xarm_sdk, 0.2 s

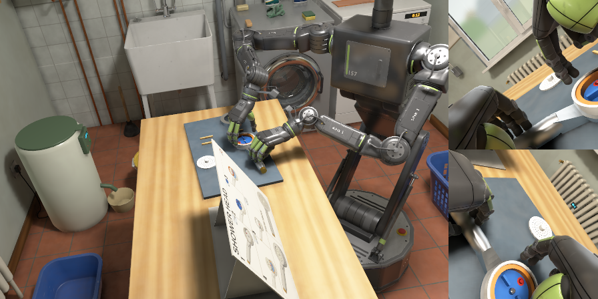R 453 -280 914, -3 0 -100, 100 -8 -3, 87, tips 15 -4 124, 24 97 125, 7 98 125, -10 40 65, -21 40 59. L 507 -171 897, 43 -24 -87, -76 42 -49, 19, tips 15 -29 124, 20 -62 125, 4 -63 125, -12 -62 122, -27 -58 110. Base. Camera 1352 601 1766, -54 -60 -58, -69 72 -10
right.set_servo_cartesian([453.0, -280.1, 914.2, -178.5, 0.1, 85.2])
right.set_gripper_position(766)
right.move_thumb(15.2, -4.1, 124.3)
right.move_index(23.9, 97.4, 125.4)
right.move_middle(6.6, 97.6, 125.4)
right.move_ring(-9.7, 40.2, 65.5)
right.move_little(-21.2, 39.7, 59.1)
left.set_servo_cartesian([507.2, -171.1, 896.7, -150.5, -0.3, -119.2])
left.set_gripper_position(166)
left.move_thumb(15.1, -28.8, 123.8)
left.move_index(20.5, -62.4, 125.5)
left.move_middle(3.8, -62.6, 125.1)
left.move_ring(-12.3, -61.7, 121.8)
left.move_little(-27.3, -58.5, 109.6)
base.move(0.0, 0.0, 0.0)

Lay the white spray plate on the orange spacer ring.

right.set_servo_cartesian([453.3, -280.3, 917.9, -178.5, 0.1, 85.2])
right.set_gripper_position(767)
right.move_thumb(15.4, -4.1, 124.3)
right.move_index(23.7, 96.8, 126.0)
right.move_middle(6.5, 97.8, 125.4)
right.move_ring(-9.7, 40.2, 65.8)
right.move_little(-21.2, 38.8, 60.1)
left.set_servo_cartesian([507.5, -170.6, 894.0, -150.8, -0.4, -119.1])
left.set_gripper_position(34)
left.move_thumb(18.1, -54.5, 114.1)
left.move_index(19.9, -44.5, 118.6)
left.move_middle(4.4, -51.9, 120.3)
left.move_ring(-12.5, -59.4, 120.9)
left.move_little(-27.2, -58.4, 109.6)
